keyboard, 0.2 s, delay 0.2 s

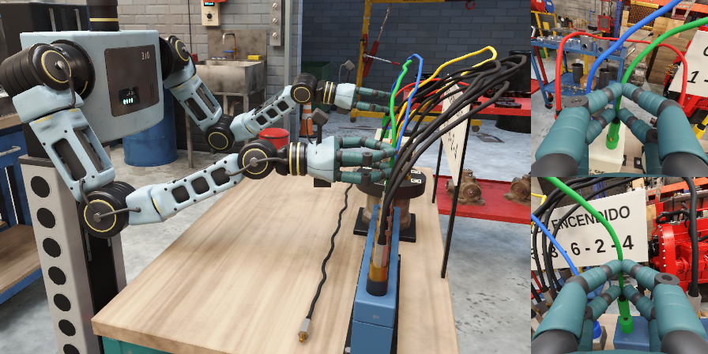R 205 222 698, 99 -4 -15, -14 14 -98, 0, tips 19 -4 131, 19 9 132, -19 11 132, -19 -6 132. L 318 202 1134, 97 14 -20, -18 -13 -97, 0, tips 19 8 129, 19 -2 130, -19 -13 132, -19 5 132. Base. Camera 417, 0 34 94, 100 0 0

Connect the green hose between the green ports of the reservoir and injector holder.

R> f1
